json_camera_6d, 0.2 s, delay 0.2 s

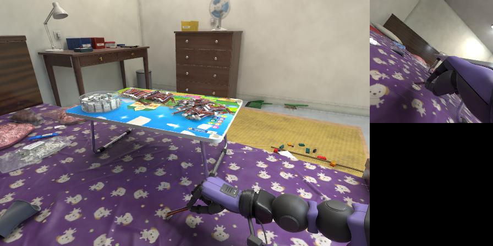R 20 219 563, -60 56 57, -63 -77 8, 0, tips 17 43 123, 19 53 120, 7 33 71, -8 29 64, -17 31 56. Base. Camera 494, -1 -92 -40
{"arm": {"position": [0.020, 0.219, 0.563], "rotation": [-0.486, 0.314, -0.815, -0.634, -0.769, 0.082], "gripper": 0.000, "thumb": [0.017, 0.043, 0.123], "index": [0.019, 0.053, 0.120], "middle": [0.007, 0.033, 0.071], "ring": [-0.008, 0.029, 0.064], "little": [-0.017, 0.031, 0.056]}, "base": [0.000, 0.000, 0.000]}

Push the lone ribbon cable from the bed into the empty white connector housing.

{"arm": {"position": [0.032, 0.227, 0.557], "rotation": [-0.487, 0.314, -0.815, -0.634, -0.769, 0.082], "gripper": 0.000, "thumb": [0.024, 0.067, 0.111], "index": [0.020, 0.035, 0.112], "middle": [0.007, 0.033, 0.071], "ring": [-0.008, 0.029, 0.062], "little": [-0.016, 0.031, 0.057]}, "base": [0.000, 0.000, 0.000]}
